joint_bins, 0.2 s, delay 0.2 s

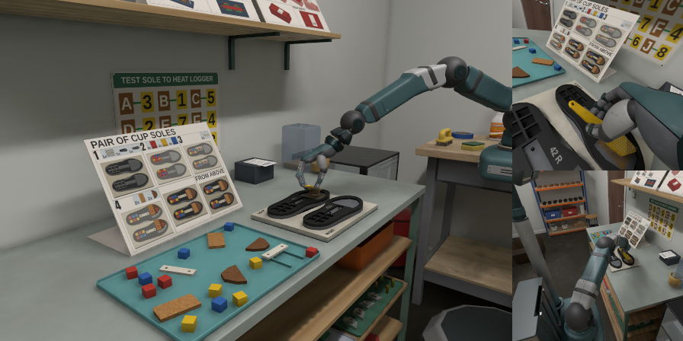R joints -51 56 65 18 38, 521 614 81, -18 37 -91, 93 36 -4, 16, tips 15 31 124, 24 62 125, 7 63 124. Torso joints 630. Base. Camera -62 1590 422, 62 -75 -25, -77 -64 0

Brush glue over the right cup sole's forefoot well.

123 135 114 136 129 2 128 128 128 128 128 128 128 128 128 128 128 128 128
